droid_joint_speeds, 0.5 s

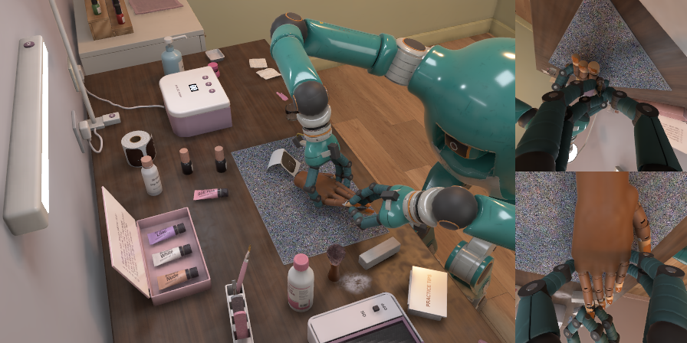R joints 142 73 -90 106 -63 75 55, 520 -108 46, -3 27 -96, -100 -10 0, 69, tips 0 -44 145, 12 41 146, -12 44 146. L joints 117 70 -65 108 -59 46 82, 538 -15 83, 5 -81 -58, 91 27 -31, 4, tips 0 12 146, 12 -14 147, -12 -3 144. Torso joints 212. Camera 1111 417 818, -44 -60 -67, -77 63 -5

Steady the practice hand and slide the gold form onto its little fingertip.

[0.00, 0.00, 0.00, 0.00, 0.00, 0.00, 0.00, 0.57, 0.000, 0.000, 0.000, 0.000, 0.000, 0.000, 0.000, 0.000, 0.000, 0.24, -0.11, -0.10, -0.12, -0.08, 0.29, 0.19, 1.00, 0.000, 0.003, 0.002, 0.000, 0.000, 0.000, 0.000, 0.000, 0.000, 0.000]
